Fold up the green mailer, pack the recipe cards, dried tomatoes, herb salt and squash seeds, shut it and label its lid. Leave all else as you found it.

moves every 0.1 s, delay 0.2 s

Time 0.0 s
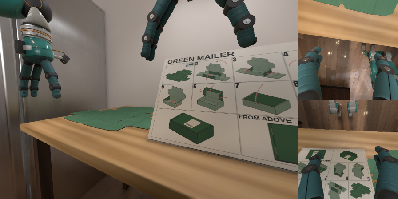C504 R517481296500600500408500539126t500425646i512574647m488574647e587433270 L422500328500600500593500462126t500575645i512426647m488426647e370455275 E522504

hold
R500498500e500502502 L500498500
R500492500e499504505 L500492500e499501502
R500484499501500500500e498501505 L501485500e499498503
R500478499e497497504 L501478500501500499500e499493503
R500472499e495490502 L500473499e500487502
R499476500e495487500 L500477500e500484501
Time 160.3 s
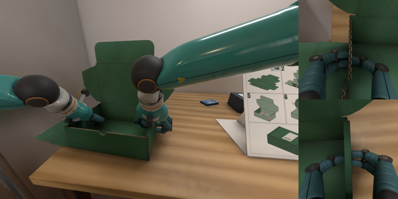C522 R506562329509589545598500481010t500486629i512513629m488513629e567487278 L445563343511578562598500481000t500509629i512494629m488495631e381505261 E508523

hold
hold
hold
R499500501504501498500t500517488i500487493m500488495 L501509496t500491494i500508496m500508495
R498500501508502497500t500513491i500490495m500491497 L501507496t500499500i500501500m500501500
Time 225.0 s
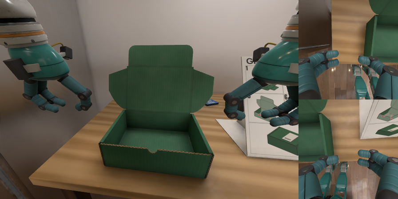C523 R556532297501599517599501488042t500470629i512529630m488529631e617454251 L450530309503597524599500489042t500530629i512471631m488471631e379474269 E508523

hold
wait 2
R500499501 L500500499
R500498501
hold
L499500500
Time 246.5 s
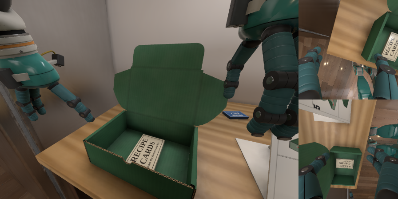C523 R539516286503600499466500406094t500444645i512555647m488555646e606459262 L444534308503597523599500489126t500575645i512426646m488426646e375474265 E508523

R537475485499544499500
R537476485499543499500
R536477484499542500500
R536476484500541500500
R535477484500535500500
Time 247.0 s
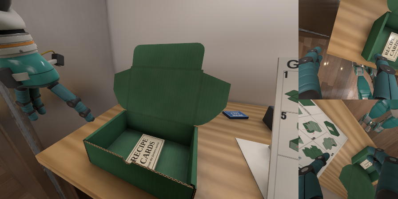C523 R560502278501600497408500461094t500444645i512555647m488555646e622449243 L444534308503597523599500489126t500575645i512426646m488426646e375474265 E508523

R529481487499519500500
R521486490
R511492495
R503498499500500499500
hold
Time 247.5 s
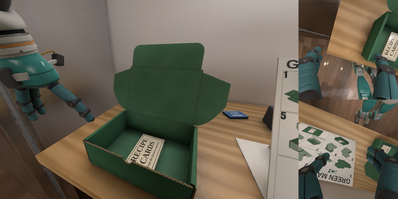C522 R575492270499600497400499501094t500444645i512555647m488555646e630444223 L444534308503597523599500489126t500575645i512426646m488426646e375474265 E508523

hold
B500500501
B498497505
B496493511
B494488519
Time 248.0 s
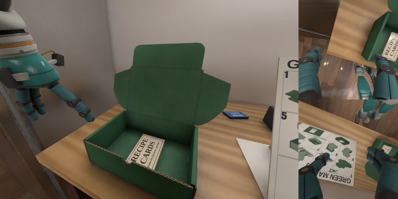C523 R575492270500600497400500501094t500444645i512555647m488555646e630444222 L444534308503597523599500489126t500575645i512426646m488426646e375474265 E508523

B492484526
B490479533
B488476539
B487473544
B485470549
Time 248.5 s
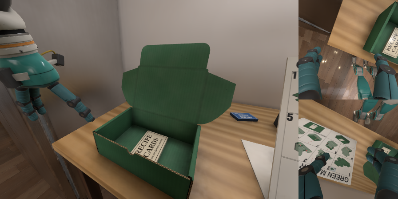C523 R575492270500600496400500501094t500444645i512555647m488555646e629444221 L444534308503597523599500489126t500575645i512426646m488426646e375474267 E508523

B484467554
B484465556
B483462559
B482462560
B482462562
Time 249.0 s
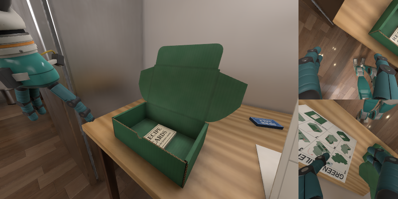C522 R575492270500600496400500501094t500444645i512555647m488555646e629444221 L444534308503597523599500489126t500575645i512426646m488426646e374474269 E508523

B482462562
B483463560
B484464557
B484465556
B485468552
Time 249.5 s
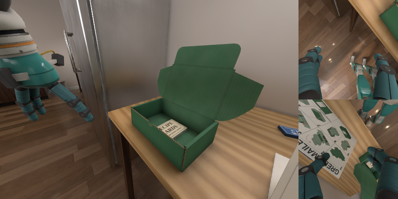C522 R575492270500600496400500501094t500444645i512555647m488555646e628444221 L444534308503597523599500489126t500575645i512426646m488426646e374474269 E508523

B486471547
B487474542
B488477537
B491481530
B493485524
